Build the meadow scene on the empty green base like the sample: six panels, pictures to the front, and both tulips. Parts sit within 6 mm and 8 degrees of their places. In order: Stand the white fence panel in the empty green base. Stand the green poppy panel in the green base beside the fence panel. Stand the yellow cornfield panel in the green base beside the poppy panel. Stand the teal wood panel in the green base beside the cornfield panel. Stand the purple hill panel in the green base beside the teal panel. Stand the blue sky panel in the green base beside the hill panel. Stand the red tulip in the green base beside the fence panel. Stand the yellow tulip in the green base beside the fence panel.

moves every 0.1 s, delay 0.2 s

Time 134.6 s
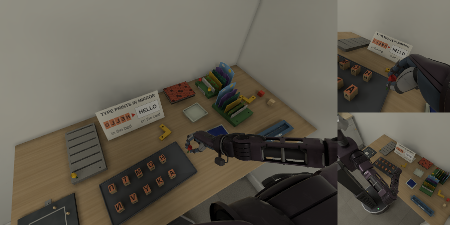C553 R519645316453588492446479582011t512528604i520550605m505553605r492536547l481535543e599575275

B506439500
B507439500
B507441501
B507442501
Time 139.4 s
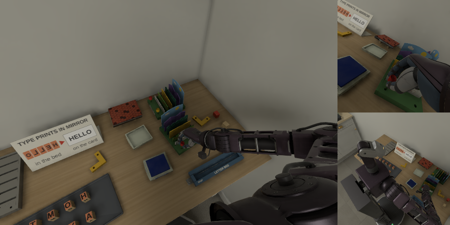C553 R513657327464593495443483580011t512528604i520550605m506553605r492536547l481535543e592583288

hold
hold
hold
R499503500
R499506500
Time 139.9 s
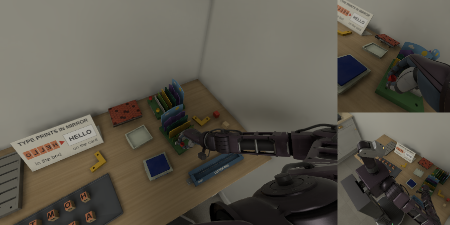C553 R513658327464593495443483580011t512528604i520550605m506553605r492536547l481535543e592584287

R499507500
R499507500t502509497i499496498m499494498
Rt501503499i500499499m500498499
Rt500499500i500501500m500501500
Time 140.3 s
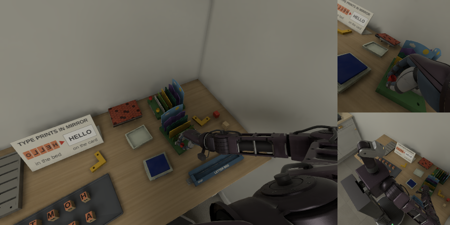C553 R513660327464593495443483580011t512528604i520550605m506553605r492536547l481535543e591585287

Rt499497500i500503500m501504500
Rt499496500i500504500m500505500
hold
Rt500497500i500503500m500501500r500500501l500500501
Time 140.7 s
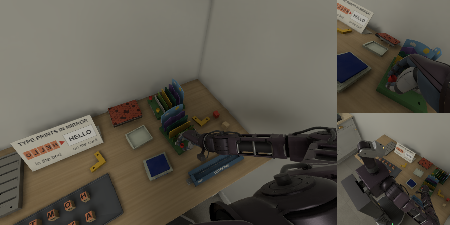C553 R513661327464593495443483580016t512526604i520553605m506556605r492536547l481535543e591586287

Rm500499500r500498505l501498505
Rr500499504l500499504
Rr500497504l501498503
Rr500498503l501499502
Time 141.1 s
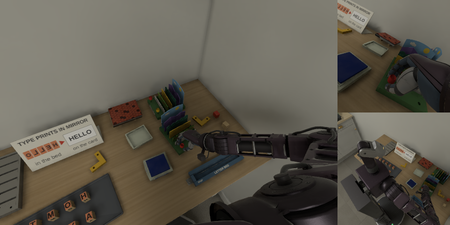C553 R513661327464593495443483580022t512523604i520556605m506557605r492535550l482534545e591586287

Rl501499502
Rr500500502
Rl500500501
Rl500500501
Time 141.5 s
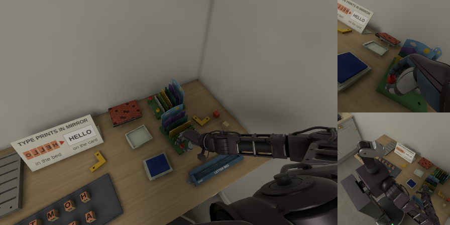C553 R513661327464593495443483580022t512522604i520556605m506557605r492533554l482532548e591586287

Rr500501501
Rl500500501
hold
hold
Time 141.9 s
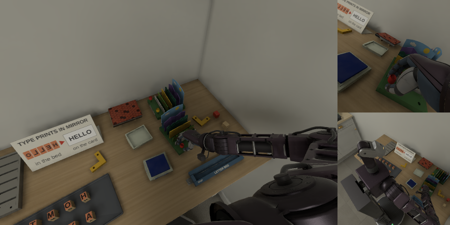C553 R513661327464593495443483580022t512522604i520556605m506557605r492533555l482532549e591586287

hold
hold
hold
hold
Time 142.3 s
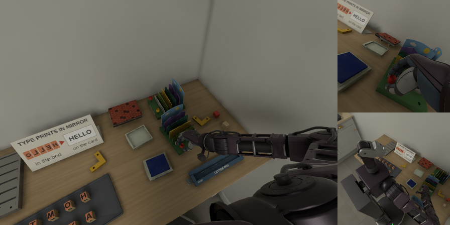C553 R513661327464593495443483580022t512522604i520556605m506557605r492534555l482532550e591586287

hold
hold
R503491500
R504482500
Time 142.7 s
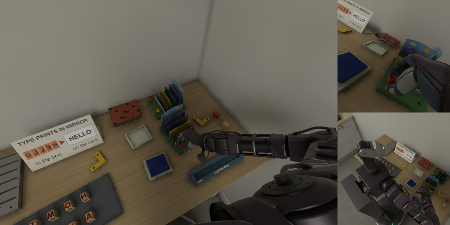C553 R513661327464593495443483580022t512522604i520556605m506557605r492534555l482532550e591586287

R497480498
R485484495500501500500t500499500i500501500
R469488492500503501500e491507508
R456490490500505502500
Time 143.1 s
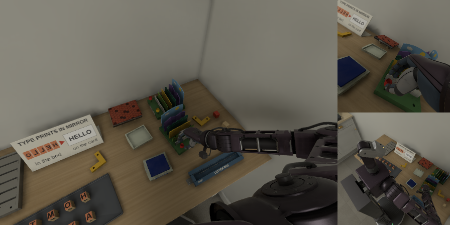C553 R512655326464593495443482580022t512522604i520556605m506557605r492534555l482532550e593582287

R448492489499507502500
R445494488499509503500
R445496487500510504500
R445497486500510504500
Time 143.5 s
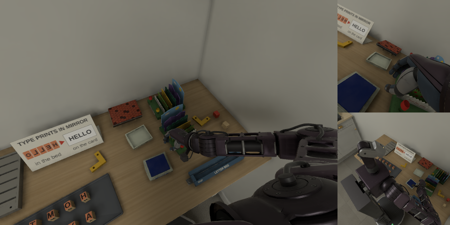C553 R496651323462592497450482585023t512521604i520557605m506557605r492534555l482532550e587588291

R445497487500511504500e455539497
R444497487500511504500e450536495
R444498487500511504500e447534492
R444499487500510504500e445530489
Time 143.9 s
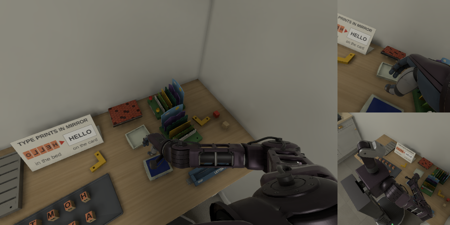C553 R474650318457590503464480591023t512521604i520557605m506557605r492534555l482532550e571604290

R445499487500509504500
R446499487500508503500
R452499488500506502500
R460499490500504501500e459507492
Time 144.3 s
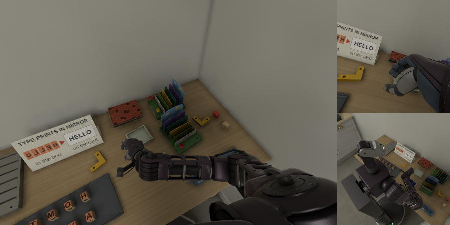C553 R456650314453588508476479595023t512521604i520557605m506557605r492534555l482532550e550616286

R470499493
R479500495
R489500497
hold
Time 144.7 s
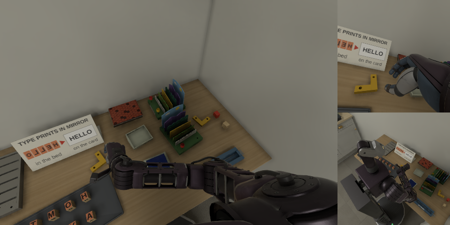C553 R438650310452587511482478596023t512521604i520557605m506557605r492534555l482532550e533620282

hold
hold
hold
hold
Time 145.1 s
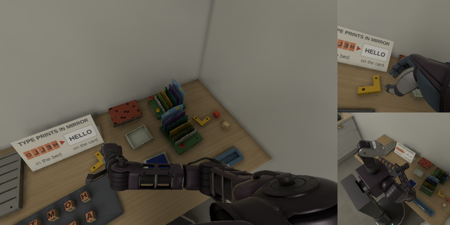C553 R437650310452587511482478596023t512521604i520557605m506557605r492534555l482532550e530621282

hold
hold
hold
B500503500
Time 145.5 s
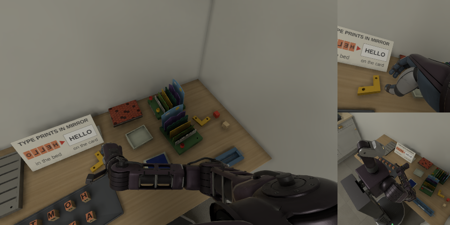C553 R437650310452587510482478596023t512521604i520557605m506557605r492534555l482532550e530621282

B499510500
B498520500
R497501498500500500500 B496529500
B495538500
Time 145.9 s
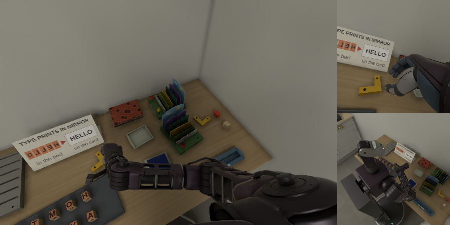C553 R436650309451587510482479596023t512521604i520557605m506557605r492534555l482532550e530621281

B495546500
B494552500
B493558499
B493562499
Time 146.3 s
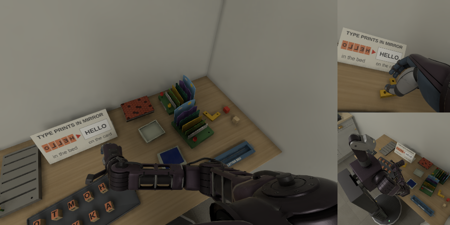C553 R436650309451587510482479596023t512521604i520557605m506557605r492534555l482532550e532621283

B492567500
B492569500
B492569500
B492570500
